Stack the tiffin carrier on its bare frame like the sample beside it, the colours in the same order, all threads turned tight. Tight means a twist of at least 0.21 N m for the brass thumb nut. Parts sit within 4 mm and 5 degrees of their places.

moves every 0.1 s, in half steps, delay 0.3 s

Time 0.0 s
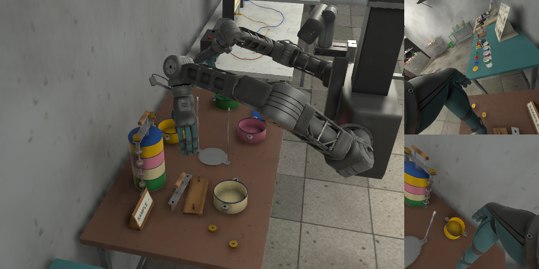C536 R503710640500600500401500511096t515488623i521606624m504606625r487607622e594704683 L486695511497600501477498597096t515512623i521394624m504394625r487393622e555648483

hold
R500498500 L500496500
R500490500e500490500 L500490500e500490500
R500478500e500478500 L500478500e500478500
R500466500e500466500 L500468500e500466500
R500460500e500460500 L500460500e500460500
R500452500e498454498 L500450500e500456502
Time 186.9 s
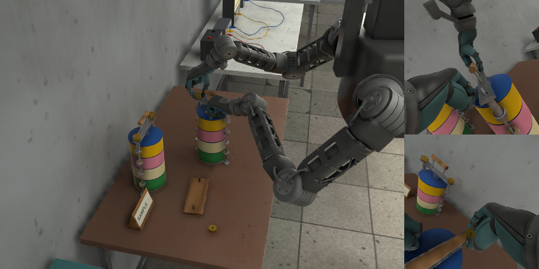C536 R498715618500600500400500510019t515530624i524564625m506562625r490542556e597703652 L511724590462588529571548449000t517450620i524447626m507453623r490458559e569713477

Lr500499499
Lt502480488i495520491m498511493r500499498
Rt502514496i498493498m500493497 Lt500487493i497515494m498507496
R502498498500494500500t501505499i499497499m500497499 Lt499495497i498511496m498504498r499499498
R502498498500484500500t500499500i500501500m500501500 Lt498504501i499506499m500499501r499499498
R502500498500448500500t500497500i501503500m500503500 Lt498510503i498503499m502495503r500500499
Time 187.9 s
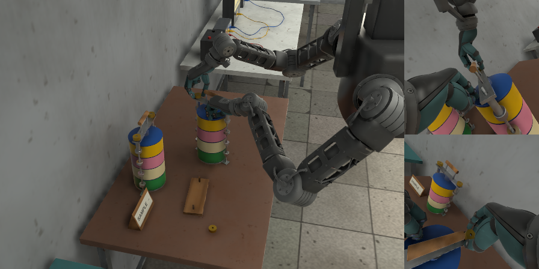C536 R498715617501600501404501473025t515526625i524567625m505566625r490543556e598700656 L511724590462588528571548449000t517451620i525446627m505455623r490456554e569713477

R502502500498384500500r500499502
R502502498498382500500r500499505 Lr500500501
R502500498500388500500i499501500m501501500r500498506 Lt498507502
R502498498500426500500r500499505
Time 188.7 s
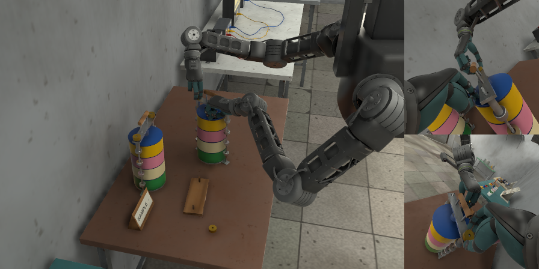C536 R497715617500600500509500400029t515525625i523568625m506569625r490541563e577688649 L511724590462588528571548449000t517454620i526446627m505454623r490458560e570713477

Li498505499
Lt499498500i498507498m500501500r500501501
R504504501r500500501 Lt501484493i496514494m499508495
Lt503472485i494521490m499514490r500500499
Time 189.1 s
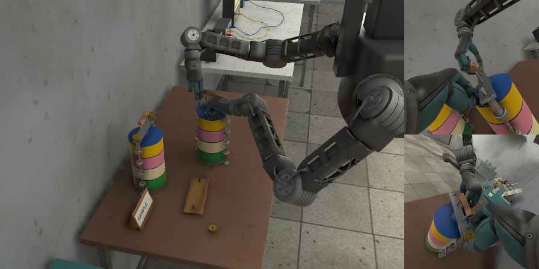C536 R498715617500600500509500400029t515525625i523568625m506569625r490541565e577688649 L511724590462588528571548448000t516455620i525446627m505452625r490458560e570713477

Lt504471484i493522489m500514490r500499497
Lt504477486m500509494
Lr500499498
Rt500506500i500496501m500495500 Lt504478486i494523489r500499498
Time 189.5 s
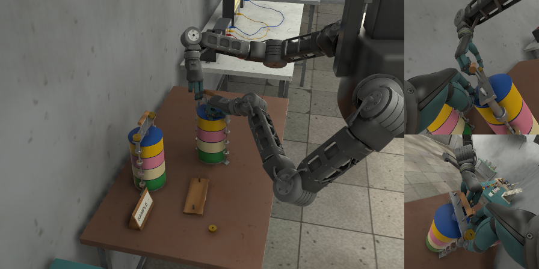C536 R498715617500600500509500400029t515525625i523568625m506569625r490541566e577688649 L511724591462588529571548448000t516446618i524446626m505461618r490459559e569713477

R502500500 Lt504478487
Rt500506500i500495500m500495500
R502500500500502500500t500500499i500495499m500499499 Lt502484490i495519491m499503498r500499498
Rt500508498m500496499r500500499 Lt501491494i496515494m499499500r500499498
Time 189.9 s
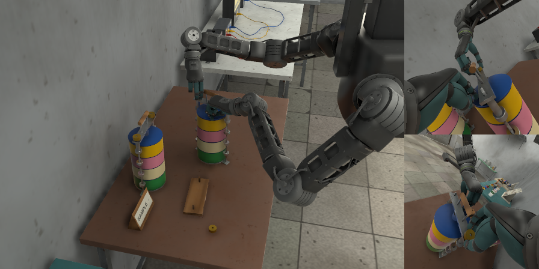C536 R498715617500600500509500400023t515527625i523566626m506565626r490541566e577688649 L511724590462588529571548449000t516446618i524446626m505461619r490457556e569713477

R504502501500502500500t501515496i499493498m500494498r500500497 Lt500499498i498511496m500495502r500499498
R502500500500524500500t502520494i499491497m499491497 Lt499507501i500507498m500491504r500499498
R502502500500568500500r500500497 Lt499512504i500504499m500490505r500499500
R504502501500604500500t502520494i498490497r500500497e577540536 Lt498511503r500501502
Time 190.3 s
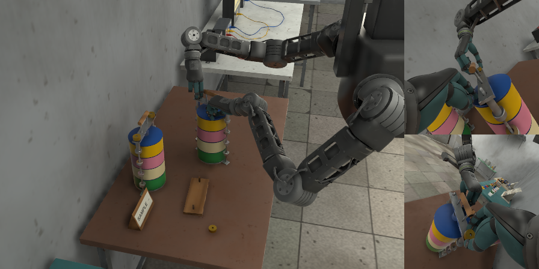C536 R498715617500600500508500400021t515528625i524564626m507564626r490541565e577688650 L511724590462588528571548448000t515446618i525446627m505459619r490456554e570713477

R504500501500618500500t502519494m500493497 Li499504499r500502504
R504500501500618500500r500500497 Lr500502504
R504500501500616500500 Lr500501504
R502500500498614500500r500501497e533526496
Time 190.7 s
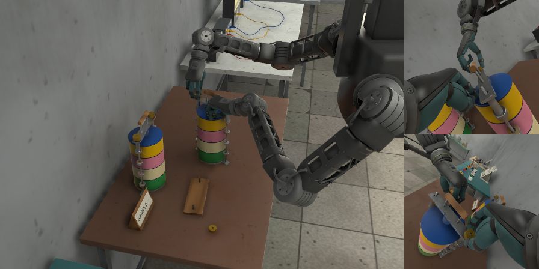C536 R497715617501600501446501416019t514529624i524564626m506563625r490541561e591694656 L511724590462588528571548449000t516452619i526445627m505455621r490457556e569713477

R502502500498614502500
R502500500500600502500
R502500500500558500500t503518495r500501498 Li498505499
R502500502500520498500
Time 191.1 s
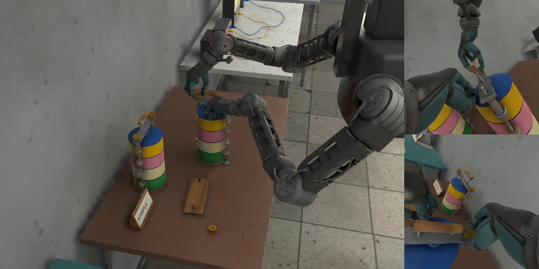C536 R498715617500600500401500484019t514530624i524564626m506563625r490541558e598700656 L511724590462588528571548449000t516453619i526446627m505454622r490458560e570713477

hold
hold
Li499506498
hold
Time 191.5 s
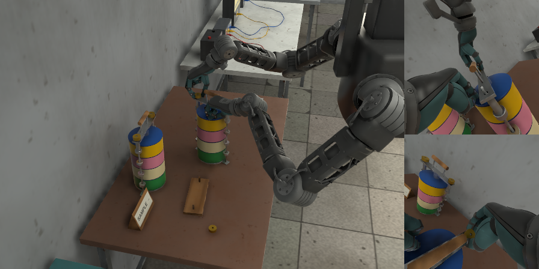C536 R498715617500600500400500510019t514530625i524564626m506563625r490542556e597702653 L511724590462588528571548449000t516453619i526445627m505453622r490458560e570713477

R502498502 Li498506498
Rt504519494r500501500
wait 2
R502498502500494500500t502512497i499493498m500495498 Li498507498
R502498500500480500500t500503500i500498500m500499500
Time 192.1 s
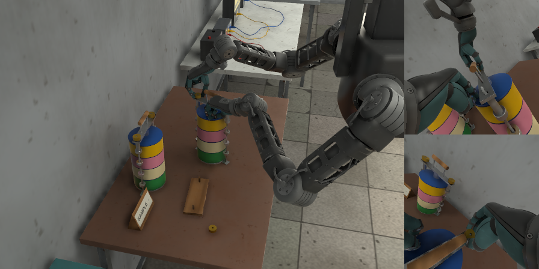C536 R498715618501600500400501509019t515529625i524564626m506563625r490543556e597702653 L511724590462588528571548449000t516454619i526445627m505452622r490458560e570713477

R502500500500444500500t499499500i500502500m500502500
R502500500500408498500t499497500i500504500m500504500 Lt499497500i497509497m500502500r500501501
R502500500500390500500t499496500i500504500m500505500e489472518 Lt501483493i495516493m499509496
R502500498498388500500m500503500 Lt503471484i493523489m499515491r500500499
